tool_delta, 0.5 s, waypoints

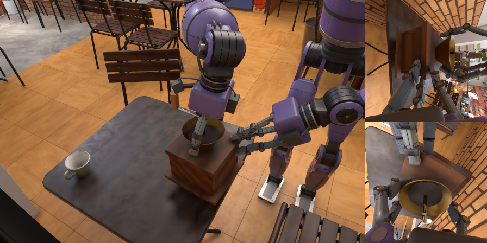R 23 474 479, -18 98 2, -35 -4 -94, 99. L 126 497 486, -83 54 16, -53 -84 10, 20. Camera 1401, -4 66 75, 100 5 0

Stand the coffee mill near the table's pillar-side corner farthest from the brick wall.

R349394513501499510478 L380574609500492505489
